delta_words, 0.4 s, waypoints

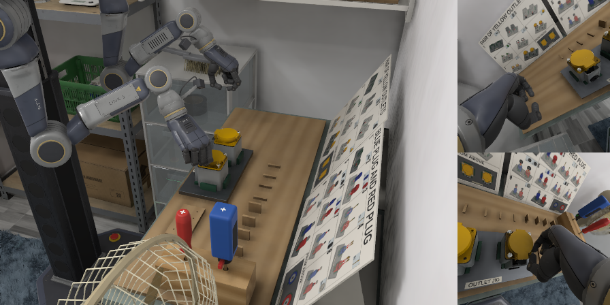R -83 643 915, 4 100 6, 66 1 -75, 0, tips 18 35 106, 19 53 108, 7 43 70, -10 41 63, -21 39 57. L -20 581 1221, 0 100 0, -95 0 32, 6, tips 18 -32 107, 18 -62 108, 6 -44 74, -10 -40 66, -22 -39 59. Base. Camera 743, -1 55 83, 100 1 0

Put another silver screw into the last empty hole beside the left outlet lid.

R down 2 tipaway 0 open 4t500496501i499504500m500500500r500500500l501500500 L close 1t500500500i500500500m500500500r500500500l500500500 B500500500
